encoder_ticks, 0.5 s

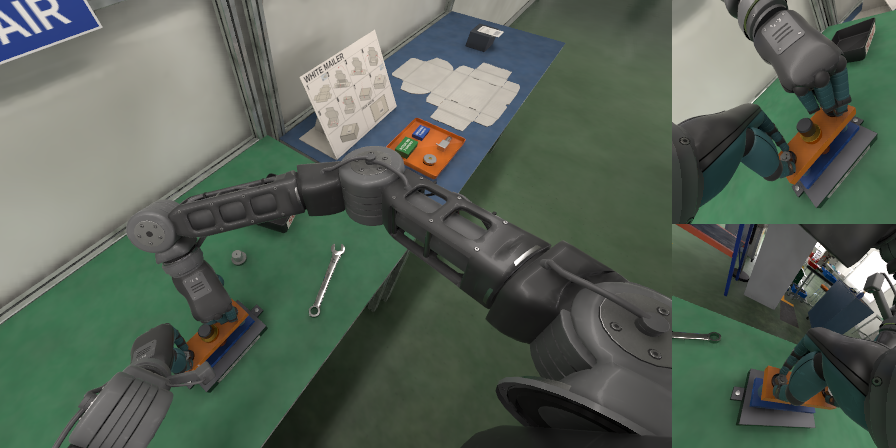R joints 77 20 -88 70 115 -97 -110, 485 -56 118, -1 0 -100, -95 31 1, 9, tips 15 30 124, 15 62 126, 7 45 63, -10 43 56. L joints 59 39 -77 119 34 -77 61, 485 53 117, 0 1 -100, -95 30 0, 9, tips 15 -29 125, 16 -62 126, 7 -45 63, -10 -43 56. Torso joints 400. Base. Camera 204 -55 702, 35 -43 -83, -78 -63 0
2930,2270,1043,2850,3352,944,796,9,15,30,124,15,62,126,7,45,63,-10,43,56,2724,2494,1177,3402,2437,1176,2739,9,15,-29,125,16,-62,126,7,-45,63,-10,-43,56,400,0,0,2048

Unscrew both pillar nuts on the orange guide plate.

2900,2461,1061,3082,3308,1303,1316,10,15,29,124,15,63,125,7,45,63,-10,43,56,2817,2555,1127,3281,2928,1456,1961,12,15,-28,124,15,-65,125,6,-44,71,-10,-40,65,400,0,0,2048
